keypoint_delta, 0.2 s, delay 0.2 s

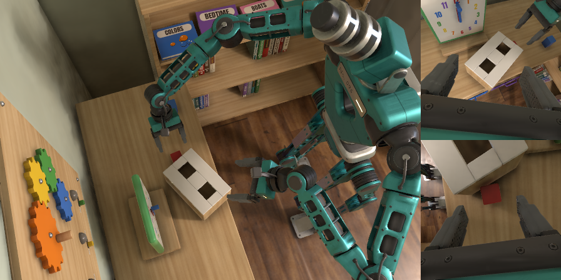R -149 1377 558, 16 91 -38, -92 0 -39, 75. L 60 1186 365, -75 64 18, 24 0 97, 94. Camera 1491, -1 92 38, 100 1 0

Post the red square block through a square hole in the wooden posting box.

R500506498498501503499499500 L500500500
